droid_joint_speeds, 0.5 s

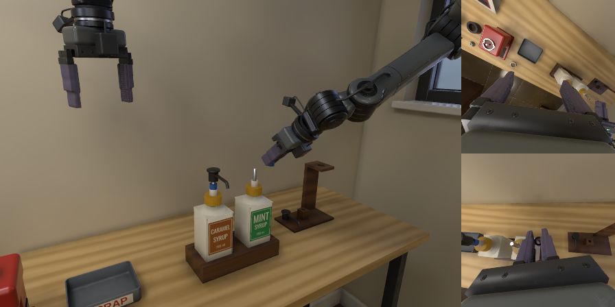R joints 56 33 -118 110 17 -54 -103, 413 -22 260, 63 34 -69, 48 -88 0, 17. L joints -38 110 20 133 -63 -3 -1, 326 369 429, 4 -1 -100, 59 -81 3, 94. Torso joints 713. Base. Camera -289 283 485, 93 -26 -27, -26 -97 2

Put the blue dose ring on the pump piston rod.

[-0.02, -0.19, 0.04, -0.01, -0.10, -0.05, -0.03, 1.00, 0.00, 0.00, 0.00, 0.00, 0.00, 0.00, 0.00, 0.00, 0.000, 0.000, 0.000, 0.000]
